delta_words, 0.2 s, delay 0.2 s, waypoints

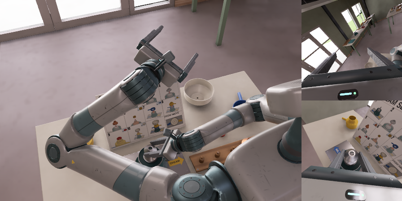R -20 1166 675, -65 71 28, 41 1 91, 57. L 72 610 727, 43 21 88, 78 41 -47, 128. Camera 2130, -1 77 63, 100 2 0

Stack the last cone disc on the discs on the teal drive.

R down 15 tipaway 0 close 10 L right 0 tipaway 0
